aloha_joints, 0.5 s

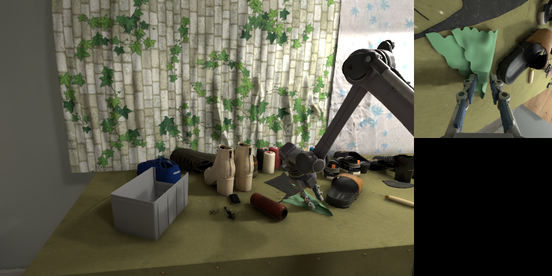R joints 32 54 153 -35 89 -2, 338 -375 35, -29 -49 -82, -41 -71 57, 30. Camera 140 513 477, 59 -77 -26, -79 -61 1
[0.565, 0.937, 2.667, -0.611, 1.555, -0.029, 0.28]

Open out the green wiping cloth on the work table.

[0.565, 0.937, 2.667, -0.611, 1.554, -0.029, 0.02]
